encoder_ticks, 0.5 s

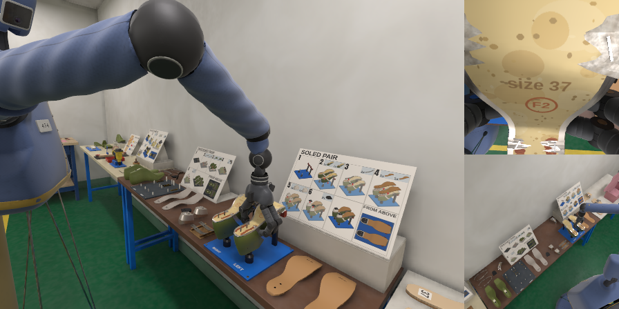R joints 107 41 -126 92 -63 11 -150, 831 -346 118, 1 1 -100, 34 -94 0, 51, tips 0 -40 164, 15 34 161, -15 33 159. Torso joints 742. Base. Camera 464 -1005 537, 36 91 -19, 93 -37 3
3260,2511,611,3095,1326,2171,342,51,0,-40,164,15,34,161,-15,33,159,742,0,0,2048

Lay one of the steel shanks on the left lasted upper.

3258,2513,612,3098,1327,2169,347,65,0,-45,172,15,43,172,-15,43,172,742,0,0,2048
